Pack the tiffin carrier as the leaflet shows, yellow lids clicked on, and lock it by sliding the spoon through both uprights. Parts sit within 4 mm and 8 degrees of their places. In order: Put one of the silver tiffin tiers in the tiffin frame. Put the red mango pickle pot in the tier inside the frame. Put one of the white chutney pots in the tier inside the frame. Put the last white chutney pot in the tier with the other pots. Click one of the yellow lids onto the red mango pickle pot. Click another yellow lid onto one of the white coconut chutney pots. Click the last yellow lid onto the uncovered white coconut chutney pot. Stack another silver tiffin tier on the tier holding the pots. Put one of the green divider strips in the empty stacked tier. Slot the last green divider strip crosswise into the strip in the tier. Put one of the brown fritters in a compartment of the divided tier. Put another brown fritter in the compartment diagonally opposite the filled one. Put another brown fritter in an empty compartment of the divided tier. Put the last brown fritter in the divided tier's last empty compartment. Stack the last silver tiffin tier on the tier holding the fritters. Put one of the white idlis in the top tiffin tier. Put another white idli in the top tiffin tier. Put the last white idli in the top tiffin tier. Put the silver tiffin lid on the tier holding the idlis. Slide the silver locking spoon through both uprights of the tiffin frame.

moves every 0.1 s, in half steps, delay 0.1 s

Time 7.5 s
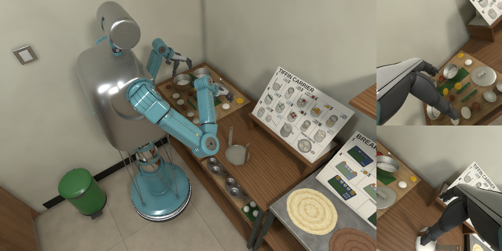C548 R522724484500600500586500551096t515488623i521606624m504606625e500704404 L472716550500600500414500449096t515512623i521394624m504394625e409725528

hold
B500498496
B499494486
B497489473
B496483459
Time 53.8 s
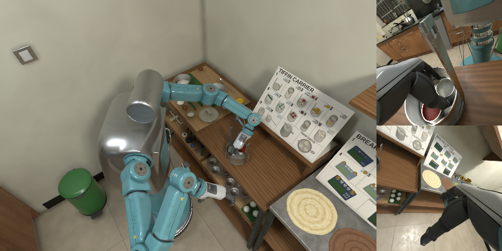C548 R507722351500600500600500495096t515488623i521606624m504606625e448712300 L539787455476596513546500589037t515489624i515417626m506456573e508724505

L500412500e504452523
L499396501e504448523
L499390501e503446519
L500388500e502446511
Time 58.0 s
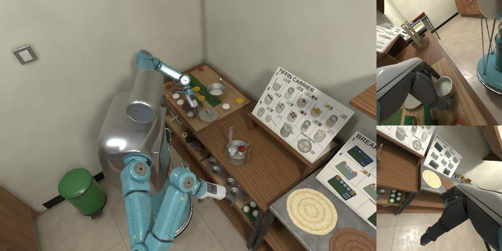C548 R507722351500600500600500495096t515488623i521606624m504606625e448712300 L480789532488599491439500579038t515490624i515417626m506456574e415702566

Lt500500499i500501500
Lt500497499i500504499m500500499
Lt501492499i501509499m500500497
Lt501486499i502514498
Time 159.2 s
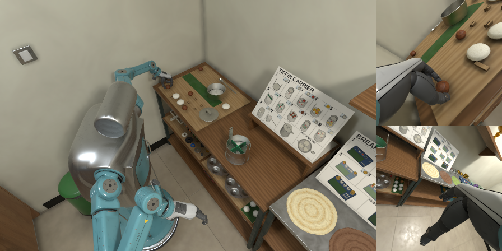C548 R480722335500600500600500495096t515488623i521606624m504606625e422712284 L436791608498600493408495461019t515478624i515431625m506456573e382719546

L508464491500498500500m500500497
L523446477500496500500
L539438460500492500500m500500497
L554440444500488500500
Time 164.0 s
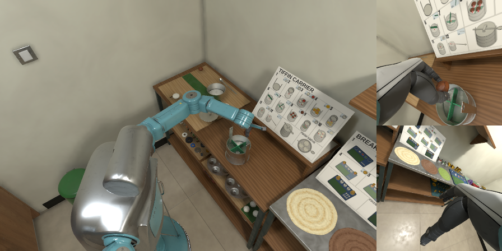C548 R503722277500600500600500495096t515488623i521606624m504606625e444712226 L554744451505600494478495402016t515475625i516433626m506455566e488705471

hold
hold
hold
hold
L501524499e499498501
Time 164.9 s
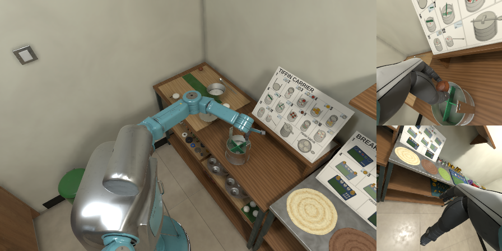C548 R503722277500600500600500495096t515488623i521606624m504606625e444712226 L555753450505600494478495402016t515475625i516433626m506455566e487707471

L500580500
L500564500500500500500
L500548500
L500534500
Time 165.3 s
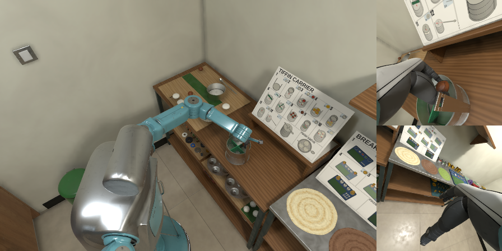C548 R503722277500600500600500495096t515488623i521606624m504606625e444712226 L555769450505600493478495403016t515475625i516433626m506455566e487714470

L500526500e500504500
L497520500
L496518501
L496518501
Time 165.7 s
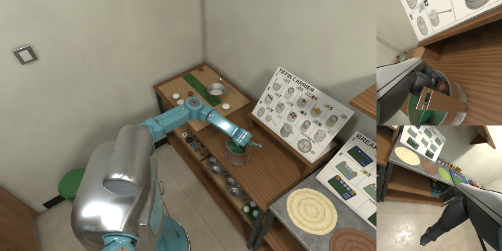C548 R503722277500600500600500495096t515488623i521606624m504606625e444712226 L555776450505600494478495403016t515475625i516433626m506455566e487716470

L496518501
Lt502494499
hold
L500500500
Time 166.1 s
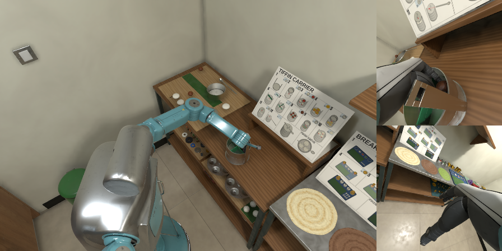C548 R503722277500600500600500495096t515488623i521606624m504606625e444712226 L554779450505600494478495403016t516475625i516433626m506455566e487717470

hold
Lt500496499i500504499
Lt500499500i500501500
Lt500501500i500499500
Lt500501500i500499500
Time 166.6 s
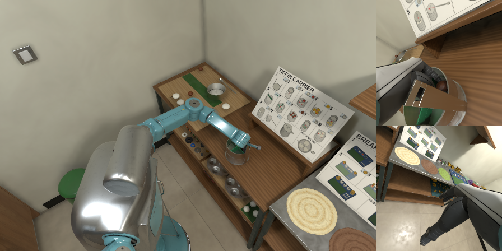C548 R503722277500600500600500495096t515488623i521606624m504606625e444712226 L554779450505600494478495403017t517476625i515432626m506455566e487717470

Lt500502500i500498500
Lt500503500i500498500
Lt500504500i500497500
Li500497500
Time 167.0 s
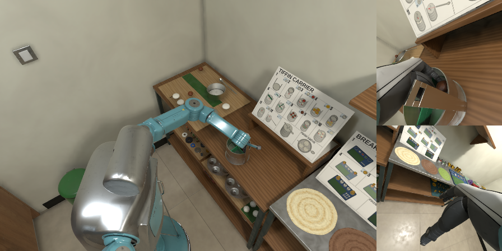C548 R503722277500600500600500495096t515488623i521606624m504606625e444712226 L554779450505600494478495403021t516478625i515430626m506455566e487717470

hold
hold
hold
L500494500
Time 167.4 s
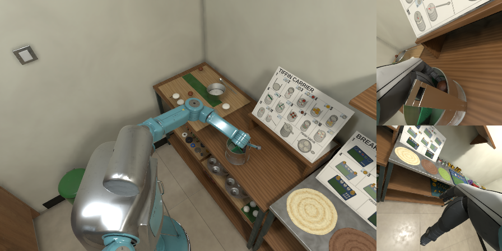C548 R503722277500600500600500495096t515488623i521606624m504606625e444712226 L554779450505600494478495403024t516480625i515428626m506455566e487717470

L500488500
L500476500t500499500i500499500m500500502
L500462500t499499500m500501505
L500436500i500500499m500500505
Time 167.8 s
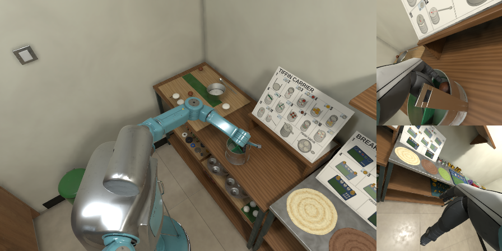C548 R503722277500600500600500495096t515488623i521606624m504606625e444712226 L554775450505600494478495403024t516480625i515427626m506456567e487716470

L497416503m500501505
L486410520500502500500i500501500m500500502e483458523
L472414541500504500500m500500502
L458428561500506500500m500500502
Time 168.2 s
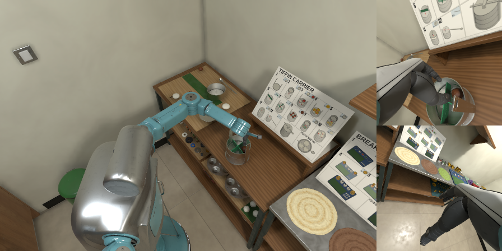C548 R503722277500600500600500495096t515488623i521606624m504606625e445712226 L552758453505600494477495403023t516480625i515427625m506457572e485710473

L449444572500506500500
L443458580500508503500
L441466584500510503500
L441476587500510500500
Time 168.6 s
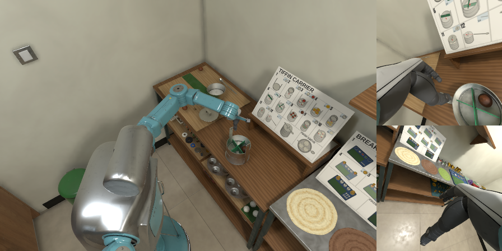C548 R503722277500600500600500495096t515488623i521606624m504606625e445712226 L542747466505600493472495404023t515480625i515427626m506457574e471705484

L440484589500510500500
L438490590500512500500
L440494589500512500500
L438502587500512500500
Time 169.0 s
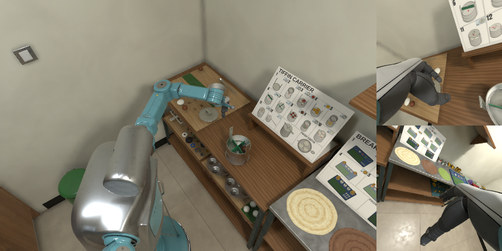C548 R503722277500600500600500495096t515488623i521606624m504606625e445712226 L528743488504600493464495407023t515480625i515427626m506457574e451704493

L438506587500512500500
L438510590500512500500
L440516589500512500500
L440520589500512500500e425500494
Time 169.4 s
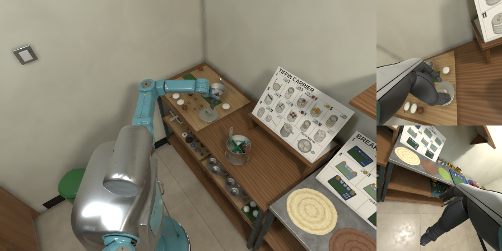C548 R503722277500600500600500495096t515488623i521606624m504606625e445712226 L515745507503600492455495411023t515480625i516427626m506457574e431702495

L440526586500512500500e434506492
L440530586500512500500e444508491
L441534584500512500500
L443538583501512499500
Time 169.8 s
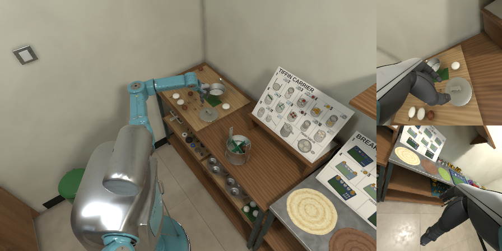C548 R503722277500600500600500495096t515488623i521606624m504606625e444712226 L502750525503600492447494415023t515480625i516427626m506457574e417703493

L443542583501512499500
L444544582500512500500
L444548579500510500500
L447554576501510499500
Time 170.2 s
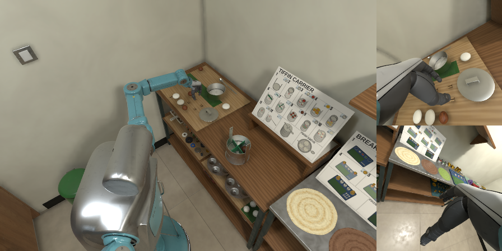C548 R503722277500600500600500495096t515488623i521606624m504606625e444712226 L490760543502600491440494420023t515480625i516427626m506457574e411703492

L449560572503510500500
L453564568501508501500e524526506
L460564560500508500500e529534506
L471556542
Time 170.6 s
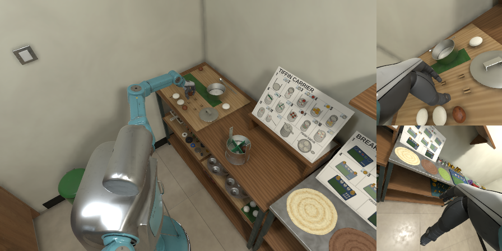C548 R503722277500600500600500495096t515488623i521606624m504606625e444712226 L479773558502600491435494424023t515480625i516427626m506457574e413707493

L483542526503504500500
L492524512
hold
hold
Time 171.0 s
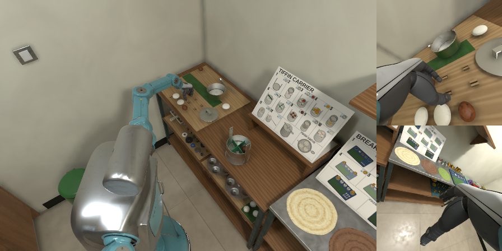C548 R503722277500600500600500495096t515488623i521606624m504606625e444712226 L476780563502600492433495426023t515480625i516427626m506457574e418712493

hold
B500503500
B501509500
L499502501 B503519500
B505529501
